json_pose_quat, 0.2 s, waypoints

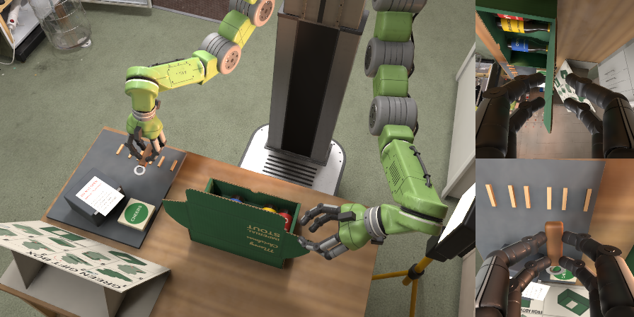R 512 -344 880, 18 -6 -98, -8 99 -8, 16, tips 19 -16 146, 18 16 147, -18 13 146, -18 -13 145. L 656 163 1011, 12 -73 -67, 98 18 -1, 25, tips 19 21 146, 18 -21 146, -18 -21 147, -18 21 147. Base. Camera 1089 161 1910, -52 -20 -83, -35 94 -1
{"right": {"position": [0.512, -0.344, 0.880], "rotation": [0.087, -0.043, 0.995, -0.036], "gripper": 0.016, "thumb": [0.019, -0.016, 0.146], "index": [0.018, 0.016, 0.147], "middle": [-0.018, 0.013, 0.146], "ring": [-0.018, -0.013, 0.145]}, "left": {"position": [0.656, 0.163, 1.011], "rotation": [0.308, 0.585, 0.702, -0.265], "gripper": 0.025, "thumb": [0.019, 0.021, 0.146], "index": [0.018, -0.021, 0.146], "middle": [-0.018, -0.021, 0.147], "ring": [-0.018, 0.021, 0.147]}, "base": [0.000, 0.000, 0.000]}

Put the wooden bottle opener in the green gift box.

{"right": {"position": [0.528, -0.285, 0.882], "rotation": [0.087, -0.037, 0.994, -0.046], "gripper": 0.001, "thumb": [0.019, 0.003, 0.137], "index": [0.018, -0.012, 0.133], "middle": [-0.018, -0.008, 0.136], "ring": [-0.018, 0.007, 0.136]}, "left": {"position": [0.656, 0.163, 1.010], "rotation": [0.308, 0.584, 0.702, -0.266], "gripper": 0.026, "thumb": [0.019, 0.021, 0.147], "index": [0.018, -0.021, 0.147], "middle": [-0.018, -0.020, 0.146]}}
